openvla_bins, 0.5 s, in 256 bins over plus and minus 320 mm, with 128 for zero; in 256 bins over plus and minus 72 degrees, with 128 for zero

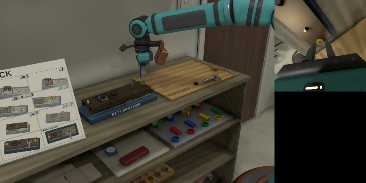R 25 -67 1262, 3 90 44, -11 -43 90, 32. Base. Camera 592, -4 -90 -43

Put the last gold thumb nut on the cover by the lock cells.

160 116 149 127 98 113 86 128 128 128
